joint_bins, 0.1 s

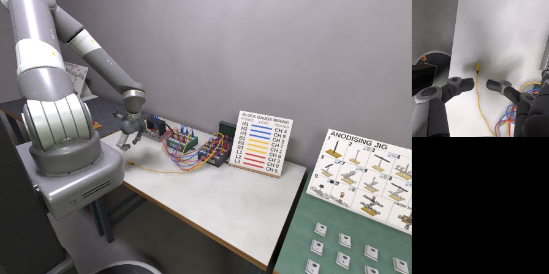R joints -77 46 -53 134 -78 -55 138, 388 251 117, -1 26 -97, 98 21 5, 23, tips 0 -24 158, 30 125 157, 0 22 160, -30 124 158. Torso joints 849. Camera -100 -551 667, 70 52 -49, 61 -79 4

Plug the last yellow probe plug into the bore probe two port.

131 132 133 128 135 129 123 38 128 128 128 128 128 128 128 128 128 128 128 128 128
